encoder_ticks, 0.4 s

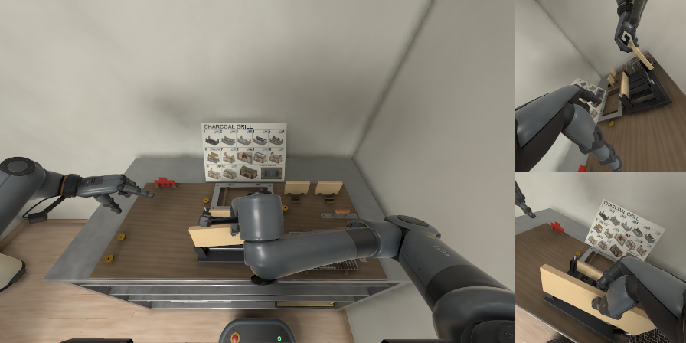R joints 45 34 -69 142 25 -100 101, 359 65 246, -14 26 -96, 99 4 -13, 8, tips 16 34 123, 24 57 125, 6 58 124, -14 43 56. L joints -11 64 20 103 117 -77 -65, 458 403 230, 14 -29 -95, -40 86 -32, 71, tips 17 13 122, 29 -105 124, 6 -44 75, -13 -40 66. Torso joints 777. Base. Head 0 45. Camera 131 1 694, 71 0 -71, 0 -100 0
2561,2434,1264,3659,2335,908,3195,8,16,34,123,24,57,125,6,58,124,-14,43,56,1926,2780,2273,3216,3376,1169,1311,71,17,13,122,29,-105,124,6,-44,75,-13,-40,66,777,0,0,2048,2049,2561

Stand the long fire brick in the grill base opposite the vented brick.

2545,2442,1141,3643,2145,933,3249,0,22,68,107,22,38,116,6,42,116,-13,42,57,1925,2780,2273,3217,3376,1169,1311,70,17,12,122,29,-105,124,6,-44,74,-13,-40,66,777,0,0,2048,2049,2562
